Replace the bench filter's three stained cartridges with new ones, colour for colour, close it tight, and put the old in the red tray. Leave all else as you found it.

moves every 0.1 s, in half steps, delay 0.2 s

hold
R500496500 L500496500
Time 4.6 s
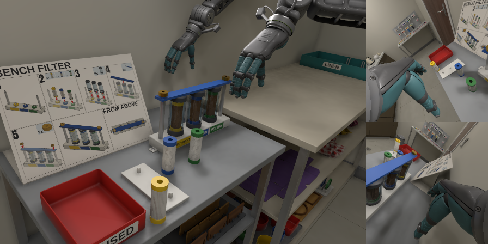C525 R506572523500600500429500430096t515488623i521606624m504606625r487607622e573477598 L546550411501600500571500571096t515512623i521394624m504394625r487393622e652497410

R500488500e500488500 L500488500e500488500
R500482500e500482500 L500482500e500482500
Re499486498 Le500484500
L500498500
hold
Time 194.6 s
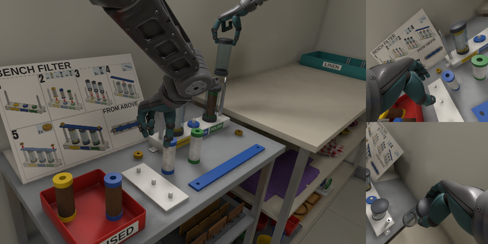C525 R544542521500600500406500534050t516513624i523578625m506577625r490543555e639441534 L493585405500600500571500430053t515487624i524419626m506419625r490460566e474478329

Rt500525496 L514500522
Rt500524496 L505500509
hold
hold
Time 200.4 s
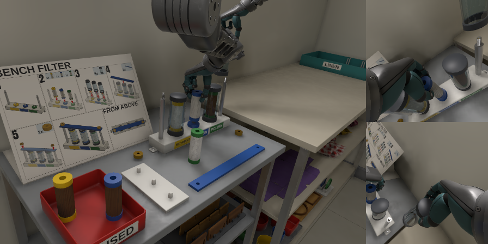C525 R544542521500600500406500534049t515513624i524577625m507578625r490543555e639441534 L519584475500600500571500429030t516475624i524430625m506430625r490457556e503506377

Rt502523496i498489498 Lt504467488i498518495m500514495
Lt503468488r500500499
L501508496t503470489i497516495
Lt503473491i498515496m499512496
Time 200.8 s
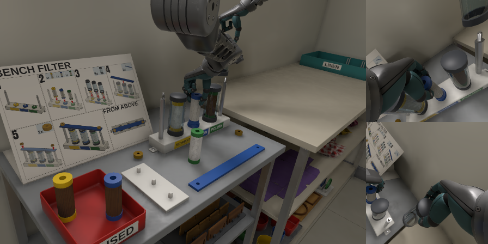C525 R544542521500600500406500534049t515513624i524577625m507578625r490543555e639441534 L519587475500600501571500429028t516474624i524431625m506431624r490457557e503505379

Lt502475492i498514496m500511496
L499506498t501487497i499507499m500506499
L500502500t500499500i499500500m501500500
L501500502t500502500i500498500m500498500
L500500500t500503500i500496500m500496500
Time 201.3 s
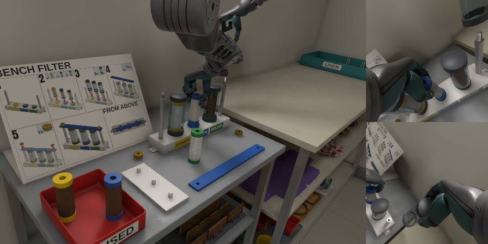C525 R544542521500600500406500534050t515513624i523577625m507578625r490543555e639441534 L519587475500600501571500429029t516475624i524430625m506431624r490457556e503506379

Rt501524496 L500490500t500507500i500494500m500494500r500501503
L500470500t500507500m500494500r500502506
L501454502t499489501i500513500m500511501r500503510
L501450502t500487501i500513500m500511501
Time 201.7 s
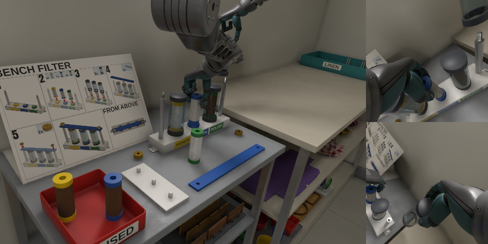C525 R544542521500600500406500534050t515513624i523577625m507578625r490543555e639441534 L519586475500600500571500429038t516479624i524426626m506426625r490457556e503506379

L500460500t500487500m500512500
L500478500t501490496i499504498m500503497r500499500
Lt501490497i499507498m500505498r500499498
Lt500492498i499507499m500504499
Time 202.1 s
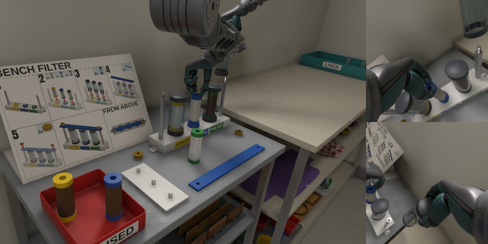C525 R544542521500600500406500534049t515513624i523577625m507578625r490543555e639441534 L519577476500600500571500429020t515471625i524436626m506435626r490460566e503505376

Lt499502502i500501501m500502501r500500501
Lt500494498i500503499m499504499r500500501
L500506500t502478491i499511496m499511496r500500498
L499516498t500504501i501498501m500499501r500500501
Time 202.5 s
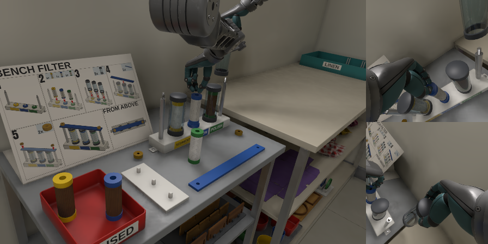C525 R544542521500600500406500534049t515513624i523577625m507578625r490543555e639441534 L519577475500600500571500429007t516463623i523442625m506439624r490459565e503505376

L500524494t499512504i501494502
L499526490
L500526487i500495501
Lt499507502
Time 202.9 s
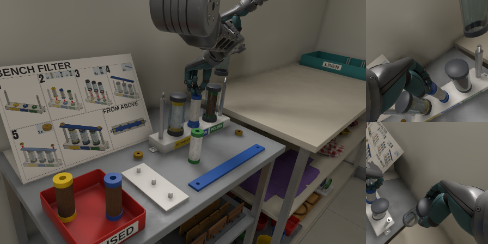C525 R544542521500600500406500534049t515513624i523577625m507578625r490543555e639441534 L519579475500600501571500429003t515461623i523443624m506441624r490459566e503505376

Lt499508502i500495501
Lt499509503i501495502m500498502
Lt499510503i501495502m501497502
R499498496500498500500 L499522490t499511503i501495502
R490498482500490500500 L500510494t499513503i501494502
R480500461500482500500 L501496497m500496502e496500506
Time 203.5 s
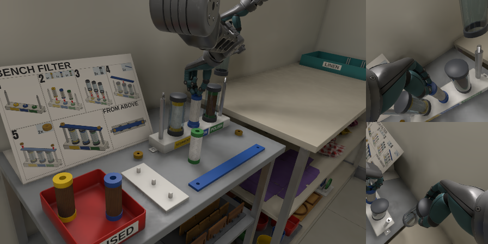C525 R544542521500600500406500534049t515513624i523577625m507578625r490543555e639441534 L519579475500600502571501429006t516462623i523441625m506441624r490459566e503505376

R468500439500470500500 L501482497t499513502i501494502e494500500
R459500426500464500500 L495468493t500504500
R454498419500460500500e457536515 L483460470500502500500t500495499i500502499m500501499
R453498417500458500500 L471460442500504500500t500498499i500499498m500497499
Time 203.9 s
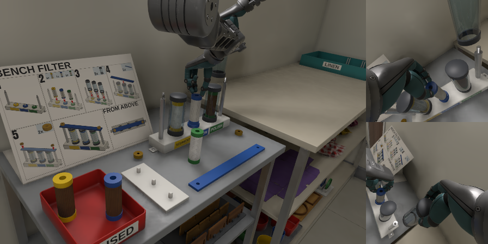C525 R539542512500600500402500519049t515513624i523577625m507578625r490543555e637445535 L519576475500600500571500429023t514475626i524435627m507437626r490459566e502505376

R453500417500458500500 L459464419500506500500t500511499i500486499m500485499
R454502419499458498500 L456470412500506500500t500516500i500482500m500482500
R455500422499460498500 L453480404498508501500t500513500e439462411
R460500429500460500500 L453488404498510501500m500494500e434454415
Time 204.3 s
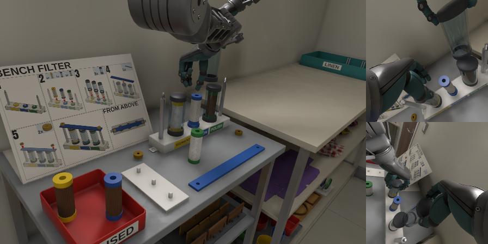C525 R530542496500600500400500490049t515513624i523577625m507578625r490543555e627452538 L513568463500600500569500427036t515478625i524427626m507428625r490459566e496503364

R467500442500460500500 L451496405500510500500e434446417
R472502451500462500500 L453500404500508500500e440440421
R474504456500474500500 L451500405500506500500e442434427
R476508457498486501500 L451500405500508500500e444428433
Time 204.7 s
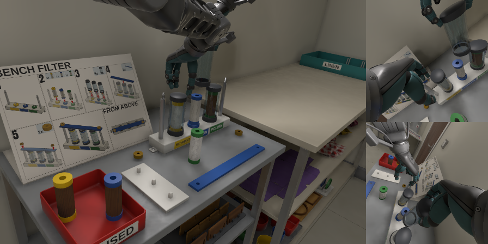C525 R522542482500600501407500462049t515513624i523577625m507578625r490543555e614459541 L503566443500600500564500423054t515487625i524419626m507419625r490459566e484494346

R485518469497494499500 L453502404500508500500e444424439
R494526489499496498500 L455502408500508500500
R500520500 L464500430
L476500451500504500500
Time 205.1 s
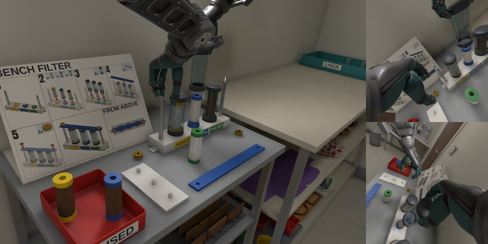C525 R518545475500600500412500453049t515513624i523577625m507578625r490543555e605462541 L494566424500600500560500420054t515488625i524419626m507418625r490459566e472480332

L490500478
L495502491
hold
R500500500
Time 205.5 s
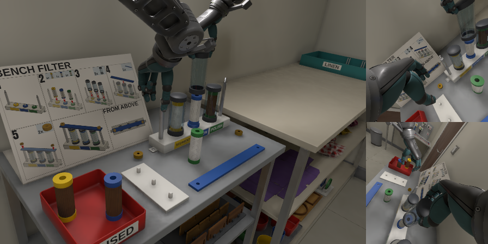C525 R518546475500600500412500453049t515513624i523577625m507578625r490543555e604463541 L489566415500600500557500418054t515488625i524419626m507418625r490459566e466470327

hold
R500508500
R502520499
R502544499
R500568500e486526486
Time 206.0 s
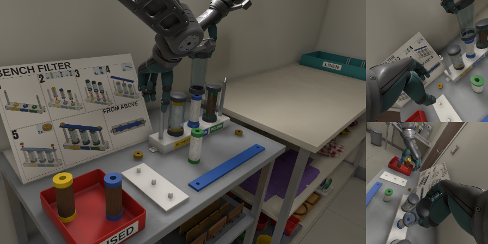C525 R518547475500600500412500453049t515513624i523577625m507578625r490543555e604464541 L489566415500600500557500418054t515488625i524419626m507418625r490459566e466470327

R500584500e483534481
R500592500e483540476
R502584499e487538475
R500562500e489528481
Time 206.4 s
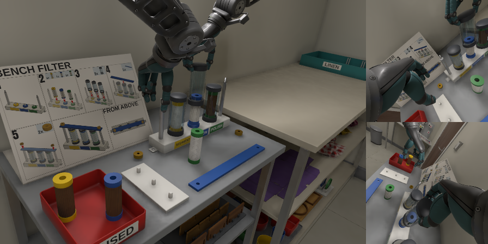C525 R518559475500600500412500453049t515513624i523577625m507578625r490543555e601469538 L489566415500600500558500418054t515488625i524419626m507418625r490459566e466470327

R498540501
R500528500
R500522500
R500520500
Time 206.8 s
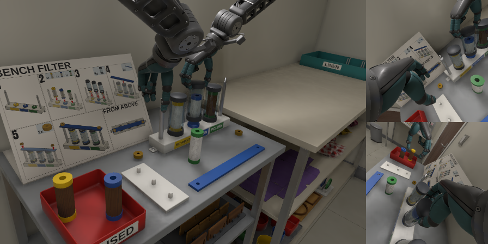C525 R518573475500600500412500453049t515513624i523577625m507578625r490543555e599475534 L489566415500600500558500418054t515488625i524419626m507418625r490459566e466470327

R501514502
R500506500
Rt499526495
hold
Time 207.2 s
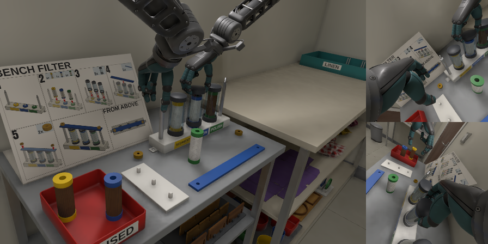C525 R518577474500600500412500453049t516512624i523577625m507576625r490543555e598477532 L489566415500600500557500418054t515488625i524419626m507418625r490459566e466470327

hold
R496504501501528502500
R498504501501556502500e573552436
R500504500503582501500e582560414
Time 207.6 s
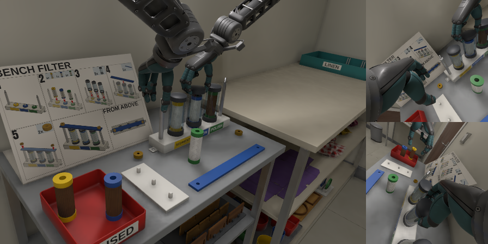C525 R518577474500600500411500454050t515512624i523576625m507576625r490543555e598477532 L489566415500600500558500418054t515488625i524419626m507418625r490459566e466470327

R497504503503596501500
R499504503501608502500
R499502504501614502500e533560378
R501502504501618502500t505527496
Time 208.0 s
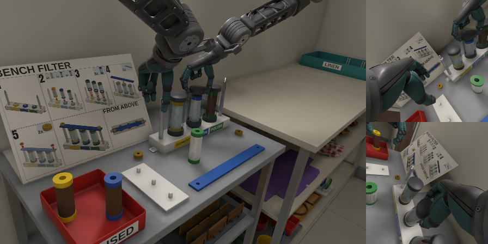C525 R518577475500600500401500510049t512512624i523576625m507576625r490543555e613487517 L489566415500600500558500418054t515488625i524419626m507418625r490459566e466470327

R501502504503620501500e484552372
R503502501503620501500
R501504502503620501500e449538374
R503504501503622501500e433528388
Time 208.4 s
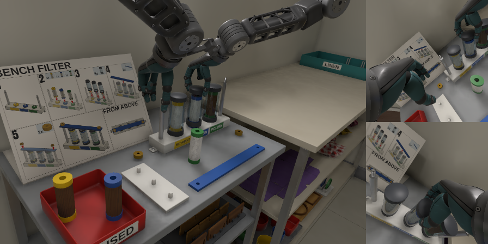C525 R519577475500600499439501579049t512512624i523576625m507577625r490543555e616499492 L489566415500600500558500418054t515488625i524419626m507418625r490459566e466470327

R503502501503622501500
R502502499503610501500t505525496e422510413
R502502499500594500500t505524496i499490499m500490498
R502502499500564500500t502511499i499495499m500495499
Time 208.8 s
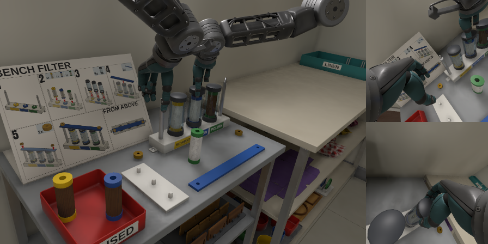C525 R519577475499600500517500599049t512513624i523577625m507578625r490543555e604505469 L489566415500600500558500418054t515488625i524419626m507418625r490459566e466470327

R502502499500534500500t499499500i500499500m500499500
R500502500502492499500t499497500i500502500m500502500
R500502500501454497500t500496500i500504500m500504500
R500502500499420498500t501494500i500507500m500507500r500499503e557500565
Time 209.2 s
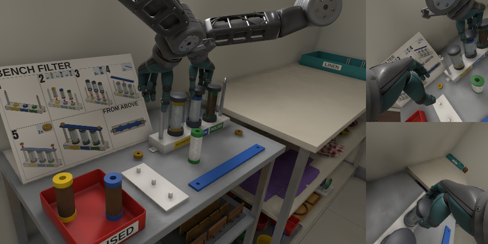C525 R520577475500600500552500586052t512511624i524578625m507579625r490543555e594505459 L489566415500600500558500418054t515488625i524419626m507418625r490459566e466470327

R499500503500398500500t502497500i500506500m500506500r500497506
R501498504500386500500m500503500r500498508
R502498499499382498500i500501500e569476618
R500498500499382498500t501501500r500500504
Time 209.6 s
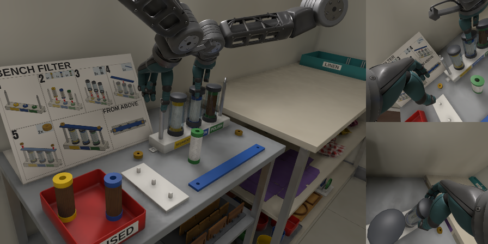C525 R519578476500600500496500600064t514507624i524585625m507586625r490541560e604505470 L489566415500600500557500418054t515488625i524419626m507418625r490459566e466470327

R499498503500382500500e540456630
R500498500497382499500r500500502
R500498500497382499500
R498496501497386499500e483438621
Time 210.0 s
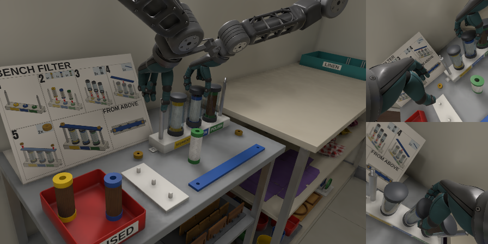C525 R519577475500600501424500565063t515507624i524586625m507586625r490540565e615499494 L489566415500600500558500418054t515488625i524419626m507418625r490459566e466470327

R498498501497392499500
R497498503497400499500t500506500i500494500m500495500
R498498501498410501500e417434600
R499496503498440501500t500505500i500494500m500495500
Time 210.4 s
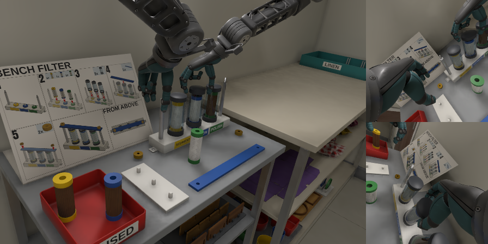C525 R519577475500600501400501492063t515508624i524586625m507586625r490541566e613487517 L489566416500600500558500418054t515488625i524419626m507418625r490459566e466470327

R497498503498496501500t500504500i500495500m500495500
R499500498497548499500t500503500i500498500m500499500
R501502497500582500500t501523497i499490499m499491498r500500498
R501500502500596500500t505540489i498481497m499483495r500500497
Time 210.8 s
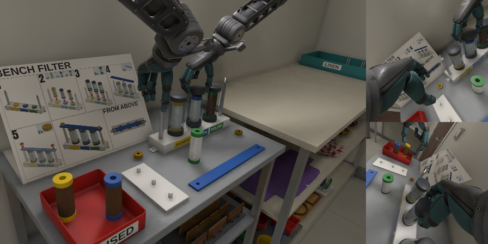C525 R519577475499600500406500467052t514512624i524580625m507579625r490541566e603479530 L489566416500600500557500418054t515488625i524419626m507418625r490459566e466470327

R500500500501606502500t507547483i497476495m499478493e548562385
R499500503501614502500t507543486i497477496m500480494r500500497
R496500501501620504500t506540487i497477495m500479494r500500497
R496500501503620503500t504533491i498480497m500483496e481552369
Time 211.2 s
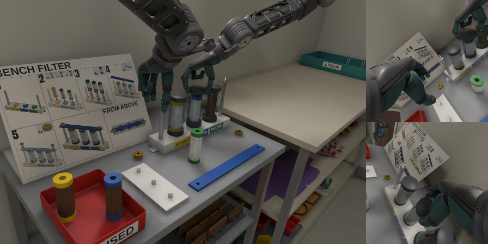C525 R519577475501600499405501533048t514516624i524580625m505579625r490541563e616491510 L489566416500600500557500418054t515488625i524419626m507418625r490459566e466470327

R497502503503620501500t503526494i498485497m500488497r500501497
R497502503503620501500t503518497i499489499m501491498
R499502503503622501500t503514498i499492499m501494499r500501497e429528379
R499500503503620501500t503511499i499494499m501496499
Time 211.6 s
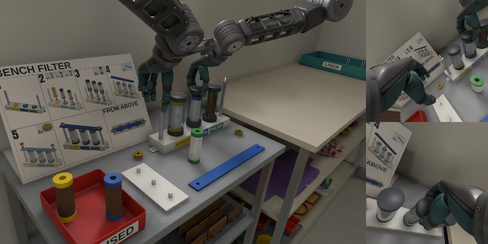C525 R520577475500600499460501592049t514514624i524579625m506578625r490541559e614501485 L489566415500600500558500418054t515488625i524419626m507418625r490459566e466470327

R498500501503608501500r500501498
R498500501503592501500t503513499m500496499
R498500501502560499500t501505500i500497500m500498500
Rt500499500i500501500m500501500r500499501
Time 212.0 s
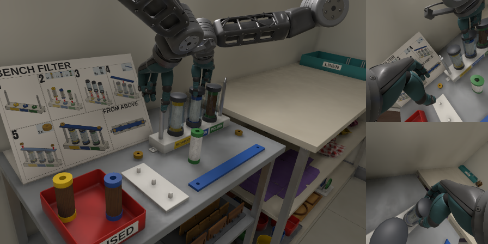C525 R520577475500600500535500594051t514513624i524579625m506578625r490542557e600505463 L489566415500600500558500418054t515488625i524419626m507418625r490459566e466470327

R497500503500484500500t500497500i500503500m500503500e511502519
R499500503500448500500t501495500i500505500m500504500
R499500503502414499500t501495500i500506500m500507500r500499503
R500500500502394499500t501497500m500505500r500499505e576494590
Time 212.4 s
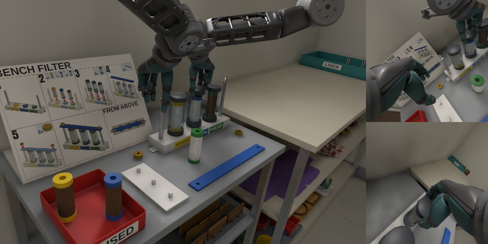C525 R520578475500600500543500590055t514510624i524581625m506581625r490542557e595505458 L489566415500600500558500418054t515488625i524419626m507418625r490459566e466470327

R500500500500384500500t501500500r500499506
R501500502499382498500r500500505
R500498500499382498500e553464625
R499498498497382499500r500500502
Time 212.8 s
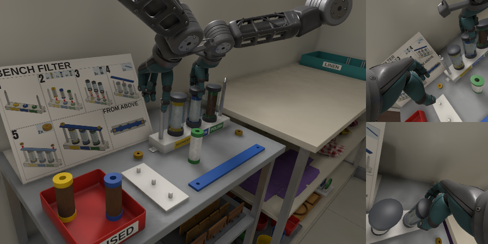C525 R520577476500600501471499596064t515507624i524586625m506586625r490540563e609504475 L489566415500600500557500418054t515488625i524419626m507418625r490459566e466470327

R498498501497382499500
R498500501497384499500i499500500e499444628
R498498501498390501500
R499498503497396499500
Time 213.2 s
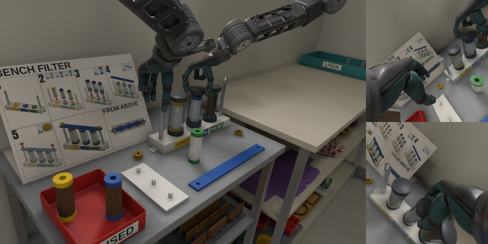C525 R519577475501600501410500544063t515508624i524586625m506586625r490540566e618496499 L489566415500600500558500418054t515488625i524419626m507418625r490459566e466470327

R497498499497404499500t500506500i500495500m500495500e434440606
R494498502497414499500
R498498505497434499500t500505500i500495500m500495500
R499500503497464499500t500505500i500495500m500495500
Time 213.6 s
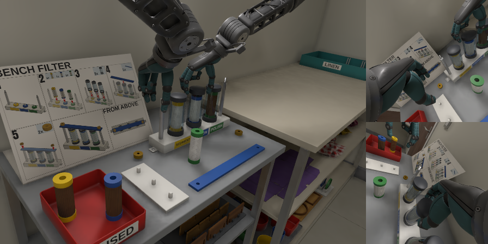C525 R519577475500600501403500474058t515511624i523583625m506583625r490540566e610484522 L489566415500600500558500418054t515488625i524419626m507418625r490459566e466470327

R498500501t500514499i500493500m500494499r500500499
Rt502532493i499484498m500486496r500500497
R500500500500500500500t504546484i498477495m499479493
Rt504542486i498478496m499480494r500500497
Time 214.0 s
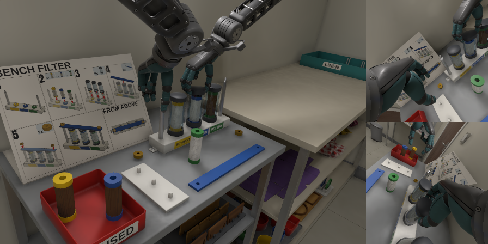C525 R519577475500600500412500453051t515514624i524581625m506580625r490540565e600477532 L489566415500600500557500418054t515488625i524419626m507418625r490459566e466470327

Rt503538488r500500497
R497500499500502500500t503531492i498482497m500484496
R497500497500524500500t502523495i499486498m501488497r500501497e527518480
R497500497500552500500t501518497i499490499m501491499
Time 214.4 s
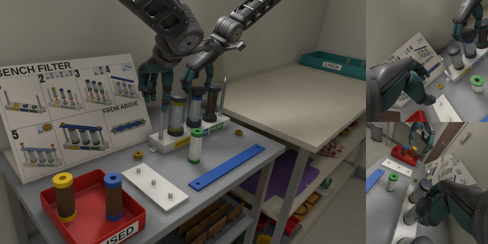C525 R519577475500600500412500453048t515516624i524580625m505579625r490540561e600477532 L489566415500600500558500418054t515488625i524419626m507418625r490459566e466470327

R499500496501578502500t501513498i499493499m500494499r500501497
R499500498501592502500t501511499i499495500m500496500e580564397
R500502500501602504500t502512499m500496499r500501498
R498502501501610504500t504519497i499492499m500493498e536560381
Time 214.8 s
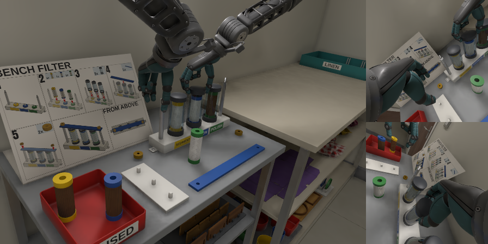C525 R519577475501600500401501490050t514514624i524579625m506579625r490542558e609484523 L489566416500600500557500418054t515488625i524419626m507418625r490459566e466470327

R500502500501618504500t504528494i499488498m500489497
R498502501501620502500t505533492i498485497m500486496e490554370
R498500501501620502500t505533492
R499500503503620501500t505531493m500487497r500501500e451540373
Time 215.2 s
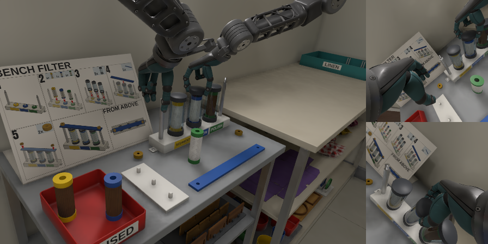C525 R519577475500600499421501562049t514514624i524579625m506578625r490543556e618496500 L489566415500600500558500418054t515488625i524419626m507418625r490459566e466470327

R499502503503622501500t505529493i499487498m500488497e433530384
R499502503503622501500t505526495i499488499m500490498e420522399
R499500503503614501500t505524496i499490499m500491498
R499500503503598501500t505521497i498491499m500492499
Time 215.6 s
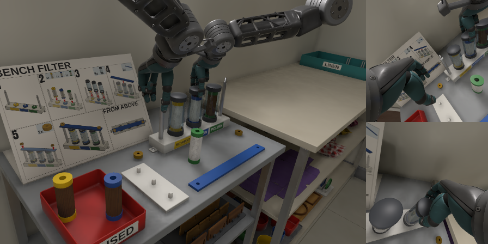C525 R520578475500600499493501600049t514514624i524579625m506578625r490543556e609504475 L489566415500600500558500418054t515488625i524419626m507418625r490459566e466470327

R499502503502572499500t503512498i499495499m500495499
R499502503502538499500t500501500i500499500m500499500
R499500503502500499500t500498500i501502500m500502500
R499500503502460499500t500497500i500504500m500504500e527502533
